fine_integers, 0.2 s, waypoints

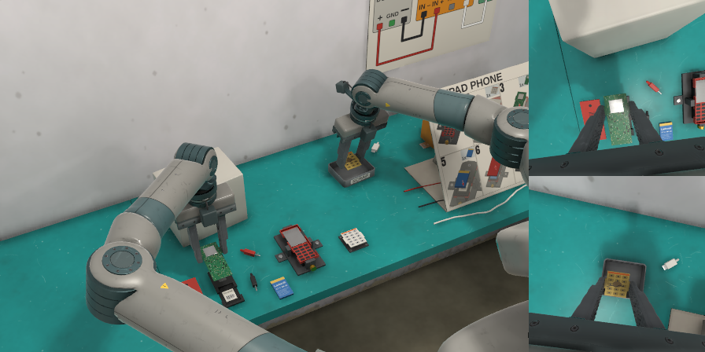R 849 -93 67, 25 4 -97, 14 -99 -1, 48. L 668 336 77, 0 0 -100, 8 -100 0, 48. Camera -277 481 1097, 73 -22 -65, -33 -94 -6
84941,-9264,6729,-30851,-2121,-3950,4812,66757,33648,7732,31376,1199,29,4814

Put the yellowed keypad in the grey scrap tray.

86409,-10651,5921,-30825,-2193,-4299,4418,66764,33639,7730,31387,1201,23,4424
